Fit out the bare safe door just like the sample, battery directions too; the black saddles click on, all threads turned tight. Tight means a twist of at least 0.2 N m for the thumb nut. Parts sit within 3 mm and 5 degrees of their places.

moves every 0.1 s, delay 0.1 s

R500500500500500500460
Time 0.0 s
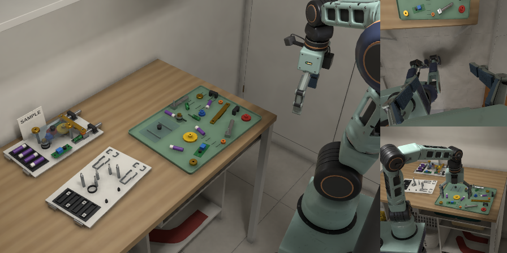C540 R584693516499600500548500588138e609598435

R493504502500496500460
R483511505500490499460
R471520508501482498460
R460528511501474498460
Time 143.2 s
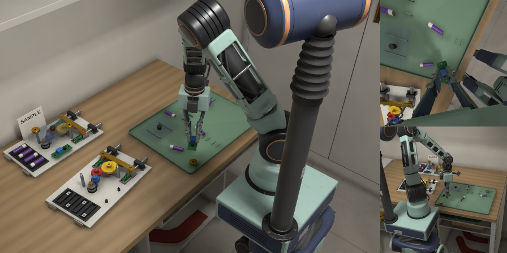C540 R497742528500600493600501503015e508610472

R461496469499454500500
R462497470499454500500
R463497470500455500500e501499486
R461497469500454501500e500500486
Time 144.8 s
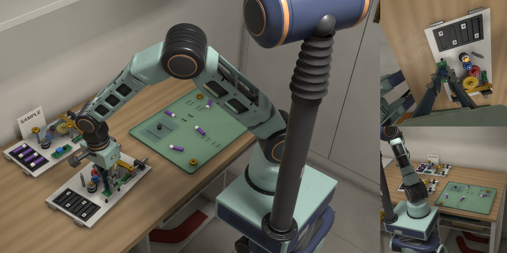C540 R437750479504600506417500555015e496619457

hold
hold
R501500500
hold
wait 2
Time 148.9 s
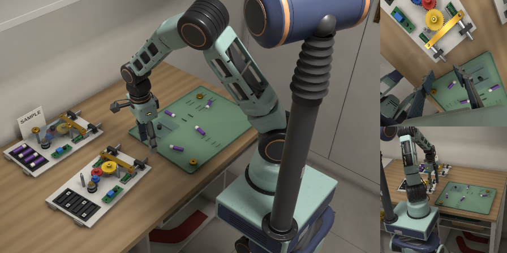C540 R468741527506600502455501589060e506612478

R534504551500516500500e499507526
R534503551500516500500e498509527
R533503551501515499500
R534503552501516499500
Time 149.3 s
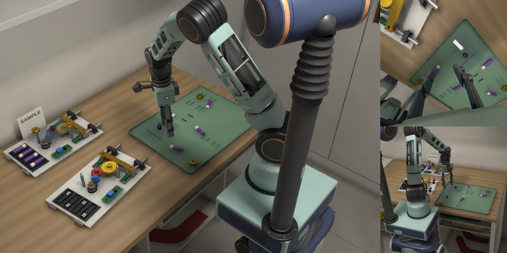C540 R483742549506600500478501598060e505616490

R533503551501516500500
R535504552501516500500
R535504552501516500500
R533503550500516500500e502521534
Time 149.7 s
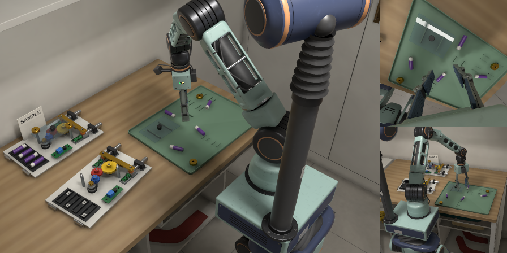C540 R498744573507600499503501600060e507623506

R533504550500516500500
R533506550501515500500
R529508544501513500500
R519510529501509500500
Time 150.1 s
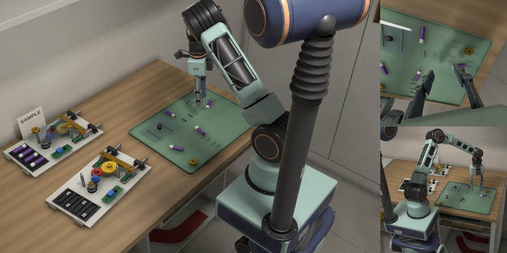C540 R512746595506600497526502596060e510634523

R510508516501505500500
R504504506501502499500
hold
R499500499501500500500
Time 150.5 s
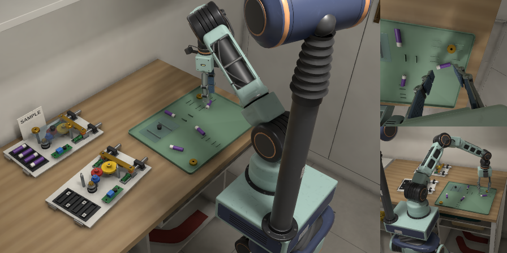C540 R516749601506600496533501594060e511637526

hold
hold
hold
hold
R499507501
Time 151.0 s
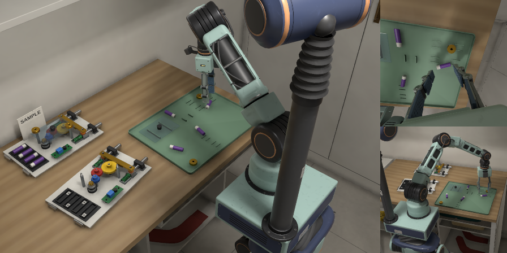C540 R516749601506600497533501594060e511637526

R499514501
R500516501
R500513500
R499510500e496505501
